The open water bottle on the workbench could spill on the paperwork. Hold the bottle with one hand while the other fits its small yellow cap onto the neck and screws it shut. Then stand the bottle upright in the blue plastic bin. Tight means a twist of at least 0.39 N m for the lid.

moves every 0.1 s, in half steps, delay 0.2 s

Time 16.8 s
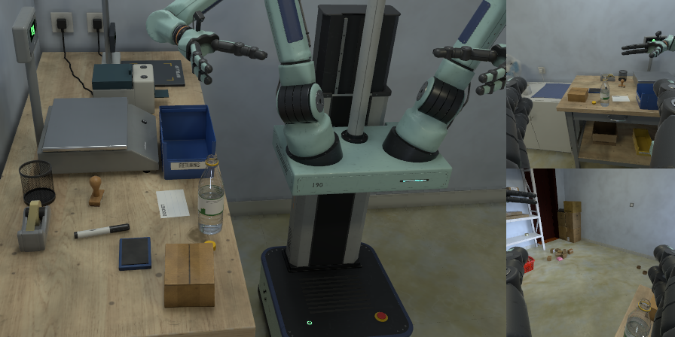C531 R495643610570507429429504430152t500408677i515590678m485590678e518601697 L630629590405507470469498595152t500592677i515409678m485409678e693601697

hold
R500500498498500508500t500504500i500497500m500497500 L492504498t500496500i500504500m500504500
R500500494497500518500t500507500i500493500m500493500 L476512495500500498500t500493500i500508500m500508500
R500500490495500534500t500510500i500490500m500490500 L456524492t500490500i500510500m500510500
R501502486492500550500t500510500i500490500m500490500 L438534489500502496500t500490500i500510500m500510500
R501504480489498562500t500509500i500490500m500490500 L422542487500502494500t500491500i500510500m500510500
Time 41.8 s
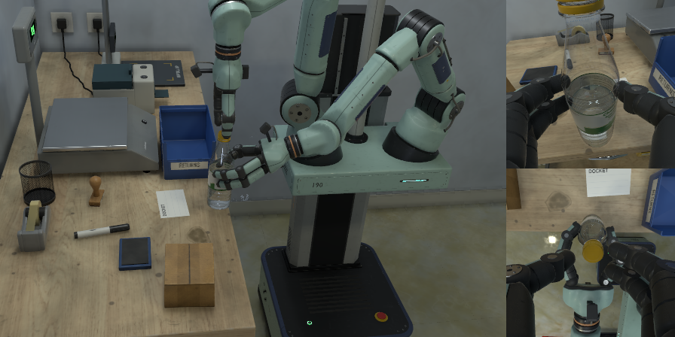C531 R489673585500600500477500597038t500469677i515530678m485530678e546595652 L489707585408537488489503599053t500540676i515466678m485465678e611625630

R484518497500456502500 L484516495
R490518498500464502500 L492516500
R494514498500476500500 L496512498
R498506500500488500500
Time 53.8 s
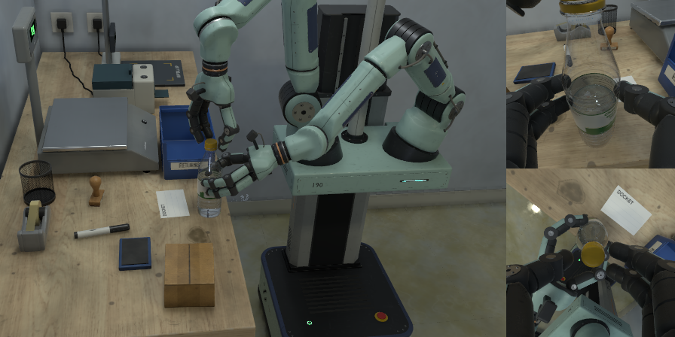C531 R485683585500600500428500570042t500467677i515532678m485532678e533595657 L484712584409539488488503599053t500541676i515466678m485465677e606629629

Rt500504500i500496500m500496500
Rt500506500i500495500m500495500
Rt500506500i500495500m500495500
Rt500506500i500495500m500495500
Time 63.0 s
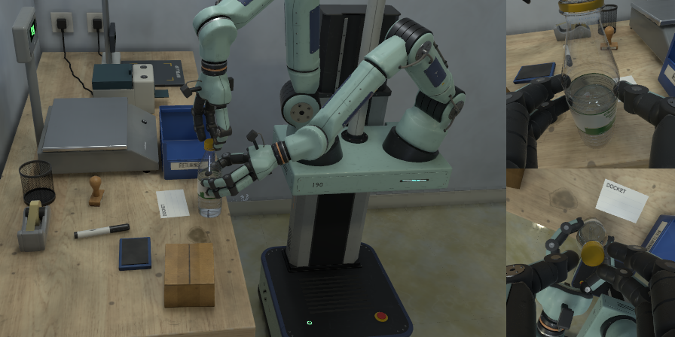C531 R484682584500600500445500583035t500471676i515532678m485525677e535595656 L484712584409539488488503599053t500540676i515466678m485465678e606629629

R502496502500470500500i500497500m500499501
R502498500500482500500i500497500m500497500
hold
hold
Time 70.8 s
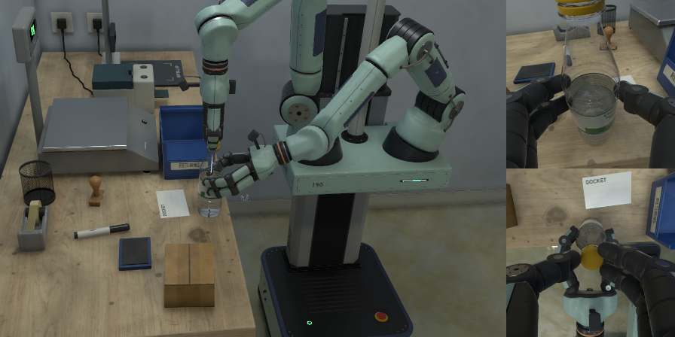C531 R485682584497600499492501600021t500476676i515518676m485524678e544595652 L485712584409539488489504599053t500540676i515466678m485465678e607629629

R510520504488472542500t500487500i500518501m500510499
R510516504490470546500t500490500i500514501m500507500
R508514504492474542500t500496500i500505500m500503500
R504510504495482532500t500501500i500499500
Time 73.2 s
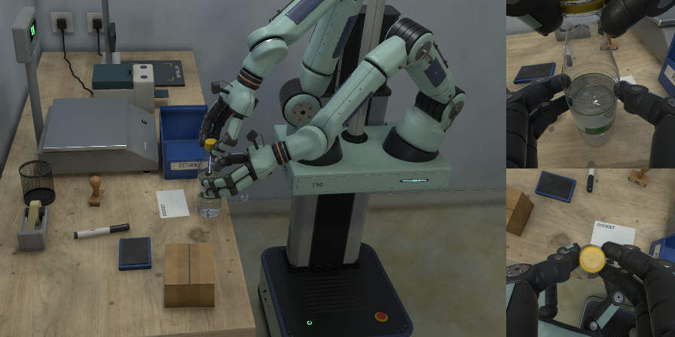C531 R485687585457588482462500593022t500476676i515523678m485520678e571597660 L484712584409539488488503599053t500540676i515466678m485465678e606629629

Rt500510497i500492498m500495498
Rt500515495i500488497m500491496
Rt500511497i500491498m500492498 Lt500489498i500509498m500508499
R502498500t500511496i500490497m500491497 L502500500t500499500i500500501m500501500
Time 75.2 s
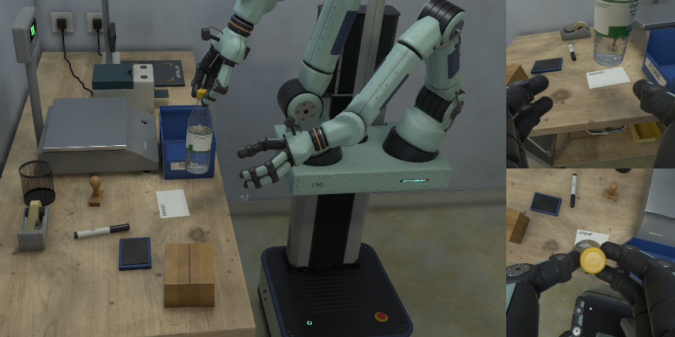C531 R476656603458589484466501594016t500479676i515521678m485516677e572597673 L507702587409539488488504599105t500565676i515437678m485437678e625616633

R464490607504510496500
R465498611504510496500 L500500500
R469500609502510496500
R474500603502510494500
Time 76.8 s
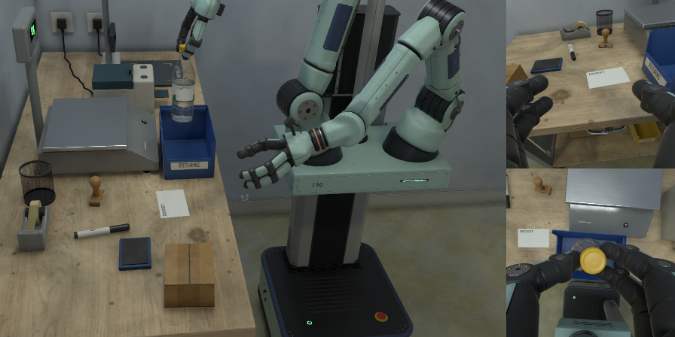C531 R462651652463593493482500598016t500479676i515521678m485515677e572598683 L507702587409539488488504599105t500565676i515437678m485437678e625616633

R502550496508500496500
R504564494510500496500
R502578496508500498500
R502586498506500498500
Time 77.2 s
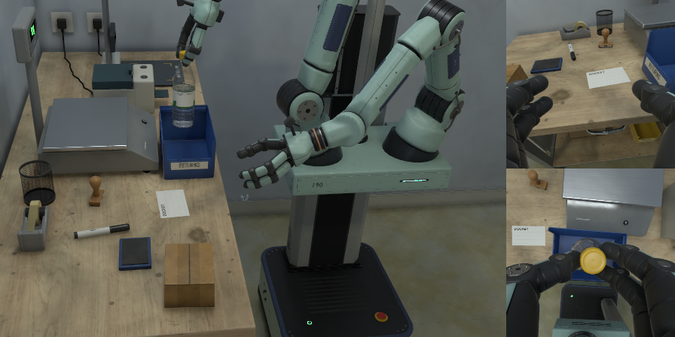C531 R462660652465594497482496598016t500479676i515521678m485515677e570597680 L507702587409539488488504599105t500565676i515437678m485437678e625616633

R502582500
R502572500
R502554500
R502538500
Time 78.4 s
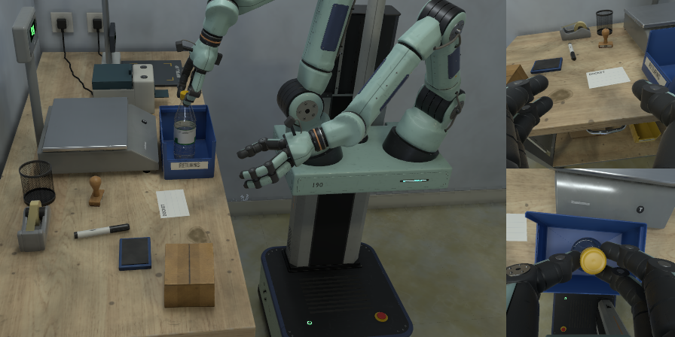C531 R462686651466594501481492598016t500479676i515521678m485515677e567596678 L507702587409539488488504599105t500565676i515437678m485437678e625616633

R502502502t500499500i500501500m500501500
hold
R502500500m500501500
R502498500t500499500i500501500m500501500
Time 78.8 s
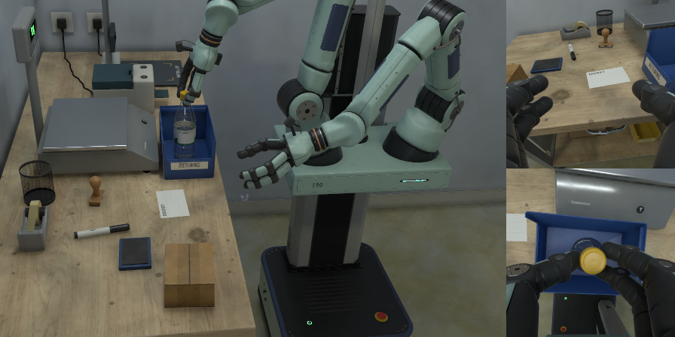C531 R462686652466594501481492598019t500478676i515522678m485516677e567596678 L507702587409539488488504599105t500565676i515437678m485437678e625616633

R506486500t500497500i500503500m500503500
R510470500t500492500i500507500m500510500
R516452499t500488500i500511500m500515501
R520438499t500487500i500512500m500516501
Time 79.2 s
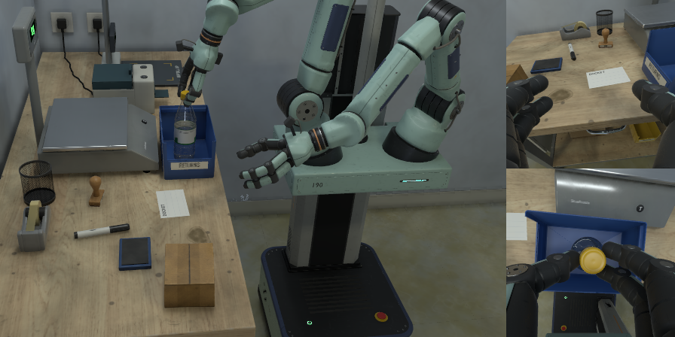C531 R463685652466594501481492598024t500475676i515525678m485519677e569597678 L507702587409539488488504599105t500565676i515437678m485437678e625616633

R522424499t500488500i500511500m500514500
R522416501t500490500i500511500m500512500
R520420501t500490500i500511500m500511500
R516432499t500489500i500511500m500512500
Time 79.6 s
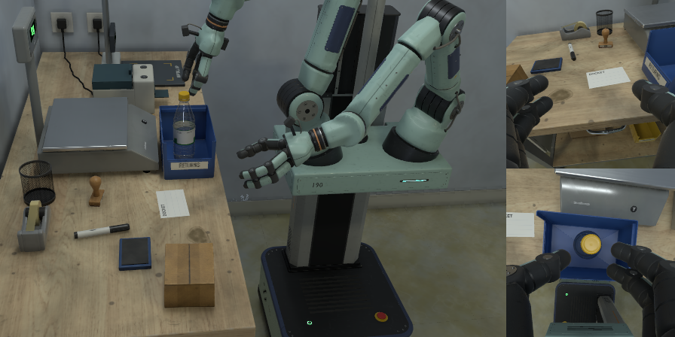C531 R467670651466594501481492598054t500460676i515538678m485536678e575599680 L507702587409539488488504599105t500565676i515437678m485437678e625616633

R510450498i500508500m500509500
R506466500m500506500
R504482500
hold
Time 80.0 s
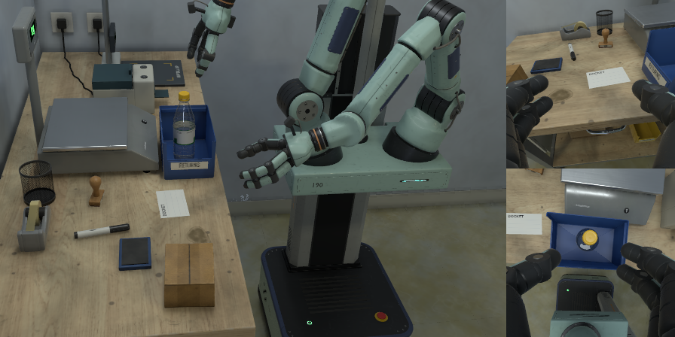C531 R470657651466594501481493598077t500449676i515549678m485549678e577599681 L507702587409539488488504599105t500565676i515437678m485437678e625616633

hold
hold
hold
hold
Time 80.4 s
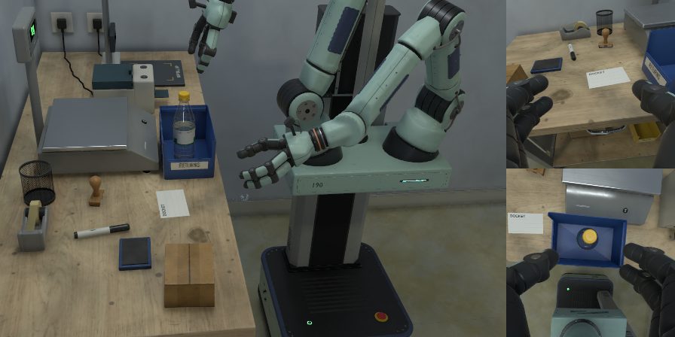C531 R471656651466594501481492598079t500448676i515550678m485550678e577599681 L507702587409539488488504599105t500565676i515437678m485437678e625616633

hold
hold
hold
hold
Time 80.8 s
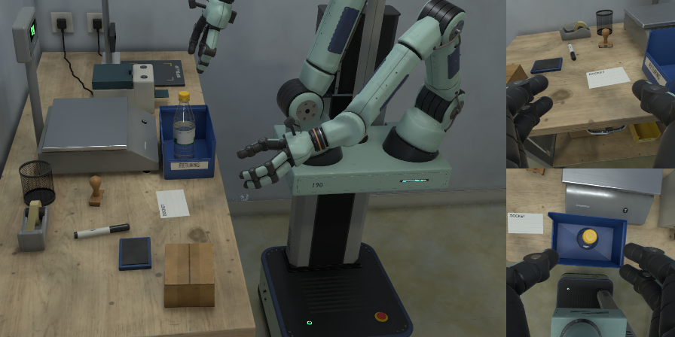C531 R471656651466594501481492598079t500448676i515550678m485550678e577599681 L507702587409539488488504599105t500565676i515437678m485437678e625616633

hold
hold
hold
hold
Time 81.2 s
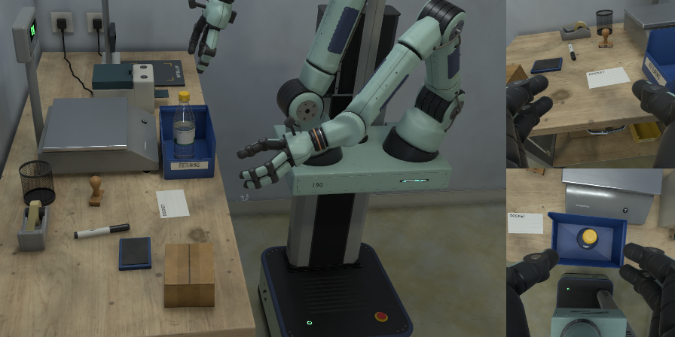C531 R471656651466594501481492598079t500448676i515550678m485550678e577599681 L507702587409539488488504599105t500565676i515437678m485437678e625616633

done
